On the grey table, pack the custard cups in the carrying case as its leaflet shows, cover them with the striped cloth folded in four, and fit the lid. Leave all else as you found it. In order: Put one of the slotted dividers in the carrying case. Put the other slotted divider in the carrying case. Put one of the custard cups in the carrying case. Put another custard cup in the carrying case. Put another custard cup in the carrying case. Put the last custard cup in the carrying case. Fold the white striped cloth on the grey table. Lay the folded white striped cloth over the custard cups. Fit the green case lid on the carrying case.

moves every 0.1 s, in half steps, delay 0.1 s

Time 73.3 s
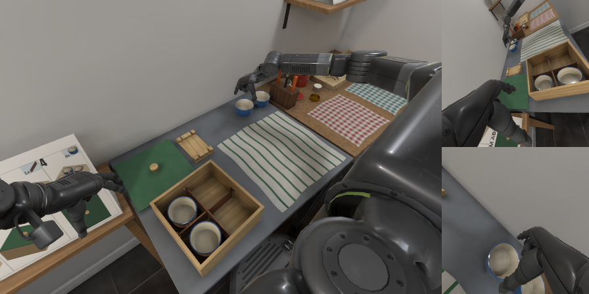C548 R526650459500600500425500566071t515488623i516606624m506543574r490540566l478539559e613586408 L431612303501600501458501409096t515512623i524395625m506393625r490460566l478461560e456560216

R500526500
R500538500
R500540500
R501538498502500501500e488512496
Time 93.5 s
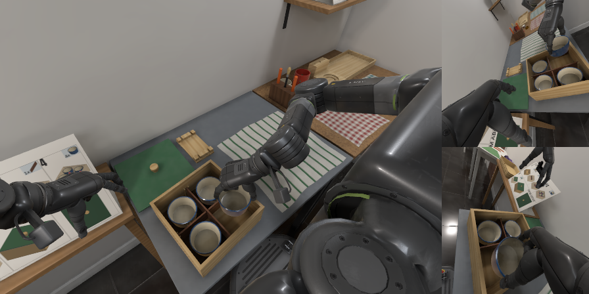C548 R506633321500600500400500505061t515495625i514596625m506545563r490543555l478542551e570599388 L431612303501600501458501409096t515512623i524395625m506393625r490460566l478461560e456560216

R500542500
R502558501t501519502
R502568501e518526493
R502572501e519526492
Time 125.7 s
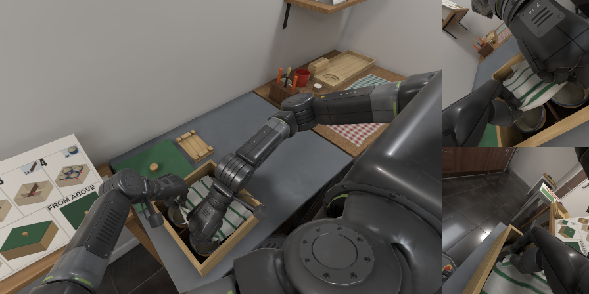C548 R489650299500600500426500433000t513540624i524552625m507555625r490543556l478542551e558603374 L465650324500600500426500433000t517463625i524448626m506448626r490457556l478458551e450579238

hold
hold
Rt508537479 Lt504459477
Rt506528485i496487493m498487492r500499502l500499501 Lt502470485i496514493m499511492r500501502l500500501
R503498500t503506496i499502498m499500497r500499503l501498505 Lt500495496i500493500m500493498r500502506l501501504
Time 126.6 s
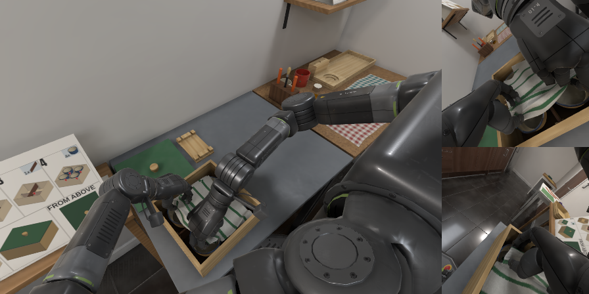C548 R489650299500600500426500433019t515531624i524565625m506565625r490541562l478539557e558603375 L465650325500600500426500433033t515477624i525429626m506430625r490460563l478460557e450579238

Rt500498500r500500502 Lt500502500i499497499m500497500r500500502
Rt499501500m500499500r500500502
Ri500499500r500500502 Lm500501500
Ll500501501
hold
R503496500r500500501 L503496500
R503480500 L503480500
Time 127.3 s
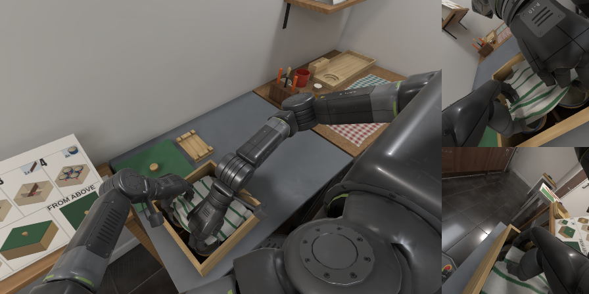C548 R489650299500600500426500433027t515526624i524568625m506568625r490541565l479539559e558603375 L465650325500600500426500433044t515483624i524424625m506424625r490460566l478461559e450579238

R503460502 L503460500l501500500
R510438510 L498440506
R519428522e500464530 L492426514
R538438546500504500500e521468548 L479434534500494500500
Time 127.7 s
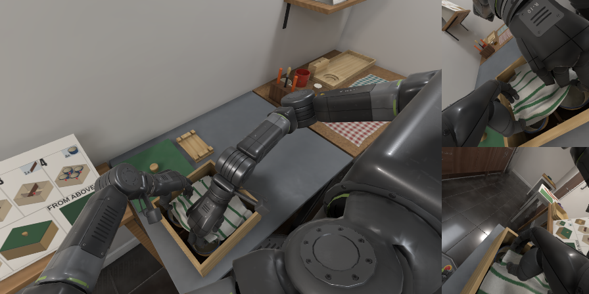C548 R489643300500600500426500433027t515526624i524568625m506568625r490540566l479539559e558600376 L465643325500600500426500433044t515483624i524424625m506424625r490460566l479461559e450577237

R555456569500508500500 L465450556500486500500
R571472586498510499500 L451474575500478500500
R573478590498510499500 L441486585499474502500e490502570
R576480592501512498500 L436492592499470502500e492502577
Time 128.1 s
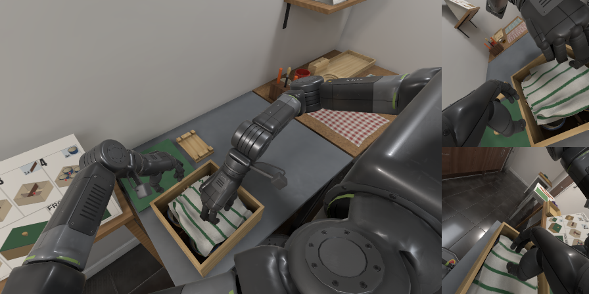C548 R501633314500600499422500437027t515526624i524568625m506568625r490540566l479539559e572595392 L456633337500600500434500425044t515483624i524424625m506424625r490460566l479461559e447576248

R574480591501512498500 L434494591500468500500e495504579
R575480589500514500500 L435498589502468501500e500508580
R574478591500514500500 L437502587502470501500e505506584
R574480591501514498500 L444522581500476503500e512512584
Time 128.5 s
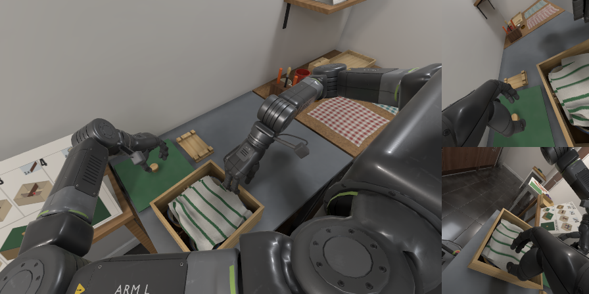C548 R514629331500600499417500444027t515526624i524568625m506568625r490540566l479539559e587592401 L444632353501600499449500414044t515483624i524424625m506424625r490460566l479461559e447576260

R574480591501514498500 L453544569500482503500e517522583
R575480589500514500500 L467568547e522534567
R574478591500514500500 L481580528e524538551
R573480590500516500500 L493574510
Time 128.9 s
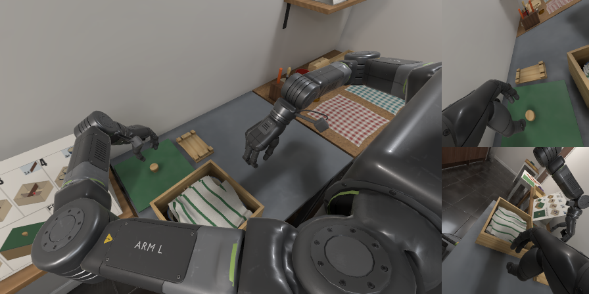C548 R529626350500600500412500452027t515526624i524568625m506568625r490540566l479539559e612586408 L434640368501600499461500408044t515483624i524424625m506424625r490460566l479461559e450580276

R574480588501516498500 L499554502
R575480589501516498500 L500528497
R574478591500514500500 L501510498
R573480593500514500500 L501500498
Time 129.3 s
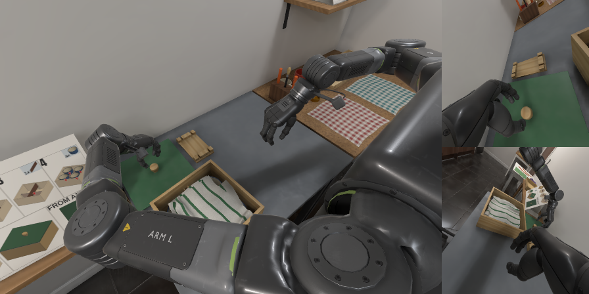C548 R543622368500600500407500462027t515526624i524568625m506568625r490540566l479539559e638576406 L433652369500600500461500408044t515483624i524424625m506424625r490460566l479461559e453586281

R571480591500514500500
R573480590500514497500
R574480588500514497500
R573480590501514498500
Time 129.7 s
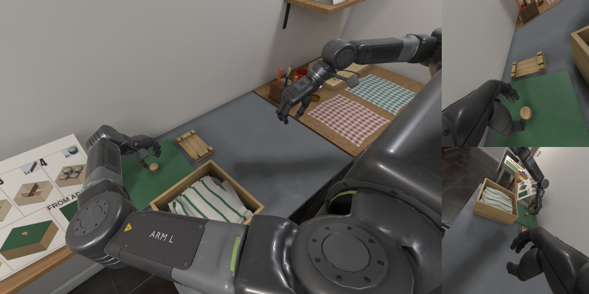C548 R560617389500600499404500473027t515526624i524568625m506568625r490540566l479539559e662565395 L433652369500600500461500408044t515483624i524424625m506424625r490460566l479461559e453586281

R573480590500512500500
R569480585500510500500
R565480579500510500500
R551484561501508498500
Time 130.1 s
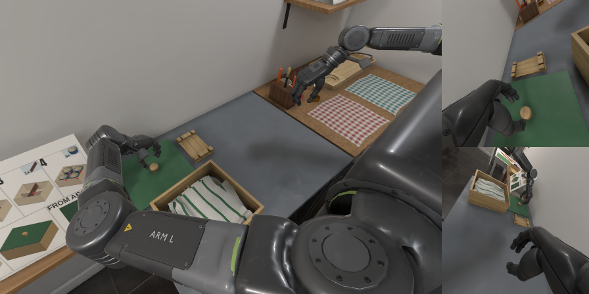C548 R573614405500600499402500480027t515526624i524568625m506568625r490540566l479539559e669560389 L433652369500600500461500408044t515483624i524424625m506424625r490460566l479461559e453586281

R535488544
R519494522501502498500
hold
hold
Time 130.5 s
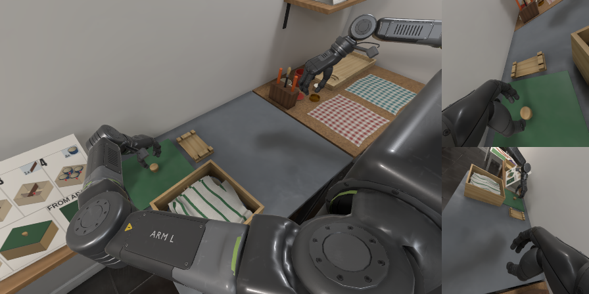C548 R581612416500600500401500484027t515526624i524568625m506568625r490540566l479539559e672558386 L433652369500600500461500408044t515483624i524424625m506424625r490460566l479461559e453586281

hold
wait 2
R498496493 L498498496
hold
hold
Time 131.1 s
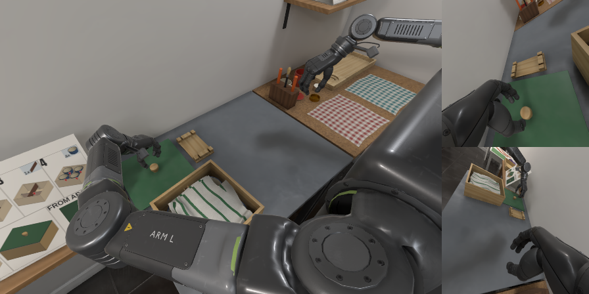C548 R581612416500600500401500484027t515526624i524568625m506568625r490540566l479539559e672557386 L433652369500600500461500408044t515483624i524424625m506424625r490460566l479461559e453586281

R500498497
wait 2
L500512497
L500528497
L500542497501498498500
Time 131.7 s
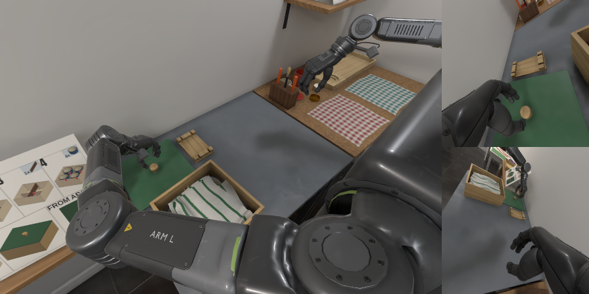C548 R581612415500600500401500484027t515526624i524568625m506568625r490540566l479539559e672557386 L433653369500600500461500408044t515483624i524424625m506424625r490460566l479461559e454586281

L500544497
L500542497
L500532500
L500518497
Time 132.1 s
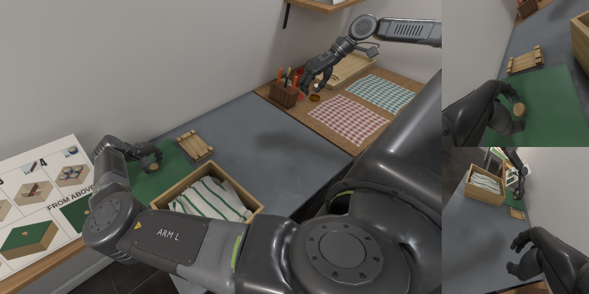C548 R581612415500600500401500484027t515526624i524568625m506568625r490540566l479539559e672557386 L433662369500600500461500408044t515483624i524424625m506424625r490460566l479461559e456591284

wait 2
L500498497
hold
Lt500495500i500505500m500505500
hold
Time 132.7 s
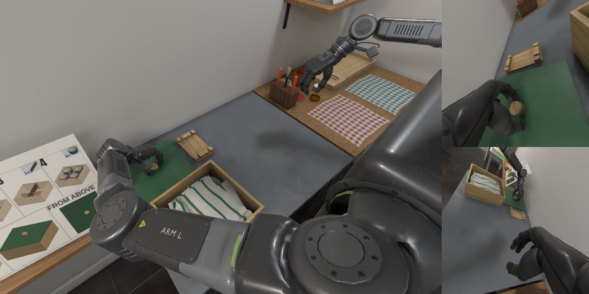C548 R581612415500600500401500484027t515526624i524568625m506568625r490540566l479539559e672557386 L433665369500600500461500408044t515483624i524424625m506424625r490460566l479461559e458592285

Lm500505500
Lt500496500i500504500m500505500
Lt500496500i500504500m500505500
Li500504500m500505500
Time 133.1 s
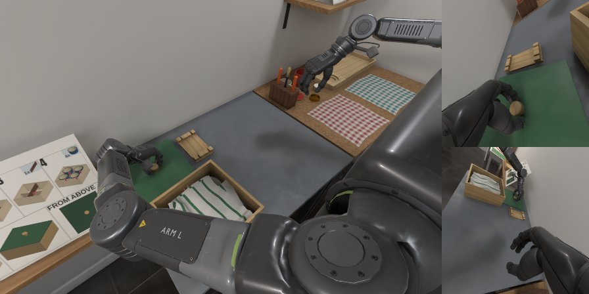C548 R581612415500600500401500484027t515526624i524568625m506568625r490540566l479539559e672557386 L433665369500600500461500408033t515478624i524429625m506430625r490460566l479461559e458592285

Lt500496500i500504500m500505500
Lt500499500i500504500m500502500
Lt500498499i500501500
Lt500492498i499503499m500504498r500500498l500500499
Lt501485496i499505498m500507497r500500497l500500497
Lt501484496i499507498l501500497
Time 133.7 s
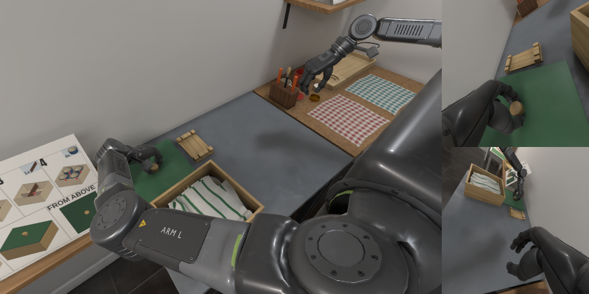C548 R581612415500600500401500484027t515526624i524568625m506568625r490540566l479539559e672557386 L433665369500600500461500408025t515474624i524433625m506434625r490460565l479461558e458592285

Li499507498m500508497r500500497
L500496497500500500500r500500497l501499497
Li499508498
Lr500500497
Lr500500497l500500498
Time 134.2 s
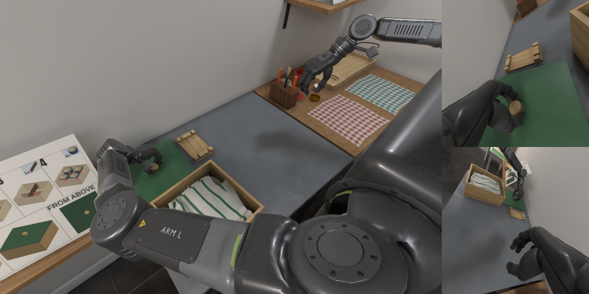C548 R581612415500600500401500484027t515526624i524568625m506568625r490540566l479539559e672557386 L433665369500600500461500408023t515472624i524434625m506435625r490460561l479460554e458592285

hold
hold
L500494500r500499498l500499498
hold
hold
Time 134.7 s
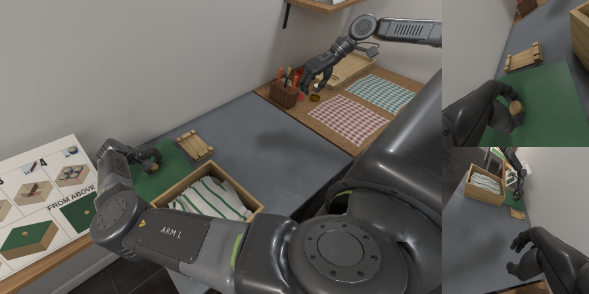C548 R581612415500600500401500484027t515526624i524568625m506568625r490540566l479539559e672557386 L433665369500600500461500408023t515473624i524434625m506435625r490460558l479460552e458592285

L500494497r499499499l500499499
hold
hold
Lr500498499
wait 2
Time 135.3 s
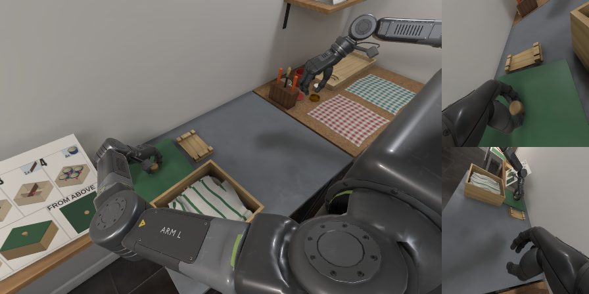C548 R581612415500600500401500484027t515526624i524568625m506568625r490540566l479539559e672557386 L433664369500600500461500408023t515473624i524434625m506435625r490458556l478458551e457592285

L500476497
L500454497
L500428500e475462476
L501410498
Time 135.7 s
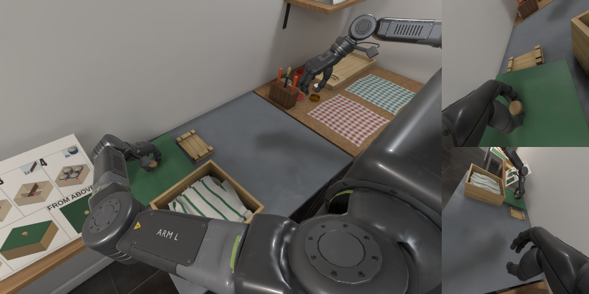C548 R581612415500600500401500484027t515526624i524568625m506568625r490540566l479539559e672557386 L433659369500600500461500408022t515472624i524434625m506436625r490457556l478458551e456590283

L501398498
L501400496
L510412490
L521424478
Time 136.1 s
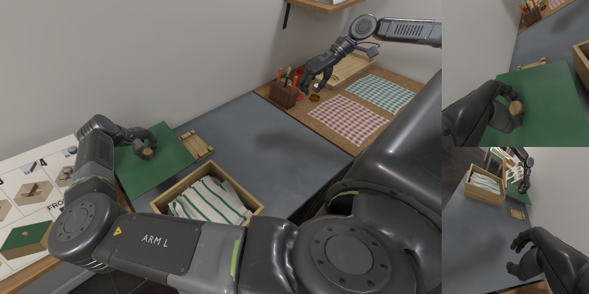C548 R581612415500600500401500484027t515526624i524568625m506568625r490540566l479539559e672558386 L433640369500600500461500408022t515472624i524434625m506436625r490457556l478458551e451582278

L543452460e481472438
L563474440500498500500e483478417
L578492426500496500500e488486406
L586496422501494498500e494486405
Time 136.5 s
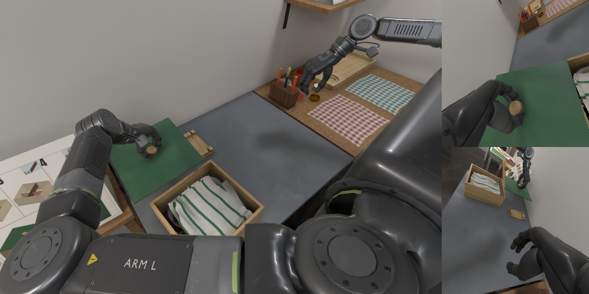C548 R581612415500600500401500484027t515526624i524568625m506568625r490540566l479539559e672558386 L442632360499600500463500407022t515472624i524434625m506436625r490457556l478458551e447576266

L589496422
L590496420500496497500
L592496421498496499500
L589498422498494499500
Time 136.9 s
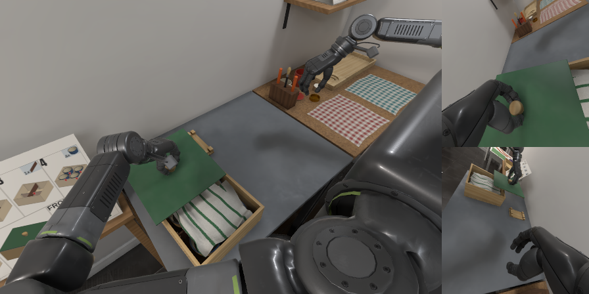C548 R581612415500600500401500484027t515526624i524568625m506568625r490540566l479539559e672558386 L460632344500600500466500406022t515472624i524435625m506436625r490457556l478458551e447573248

L589500422
L585500424501496498500
L573506437
L556512449
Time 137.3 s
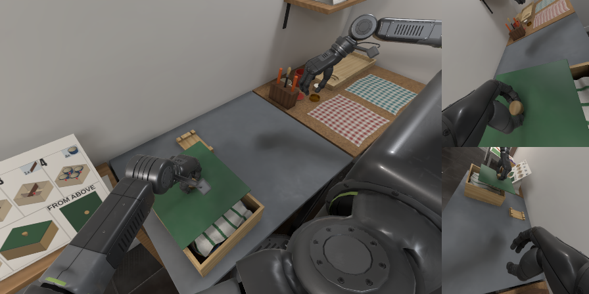C548 R581612415500600500401500484027t515526624i524568625m506568625r490540566l479539559e672558386 L477633329500600501469500405022t515472624i524435625m506436625r490457556l478458551e450571234

L541516463498500499500
L530516473
L516510485
hold
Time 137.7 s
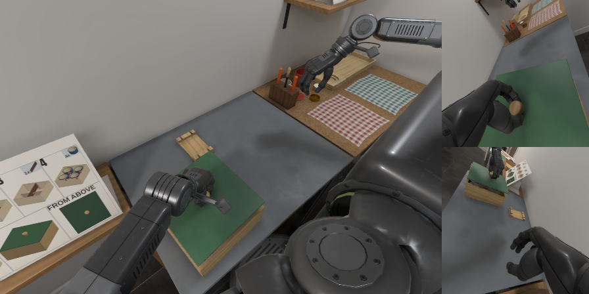C548 R581612415500600500401500484027t515526624i524568625m506568625r490540566l479539559e672558386 L486636322500600500469500405022t515472624i524435625m506436625r490457556l478458551e452572228

hold
hold
hold
hold
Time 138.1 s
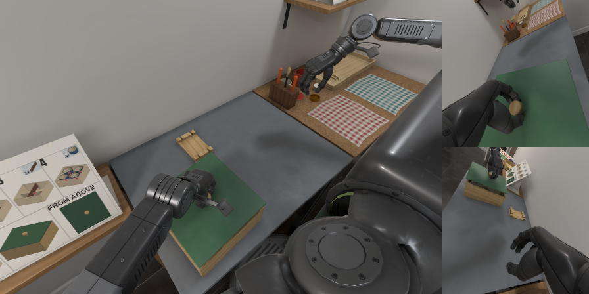C548 R581612415500600500401500484027t515526624i524568625m506568625r490540566l479539559e672558386 L486637322500600500469500405022t515472624i524435625m506436625r490457556l478458551e452572227

L499500502
hold
L499500502
hold
hold
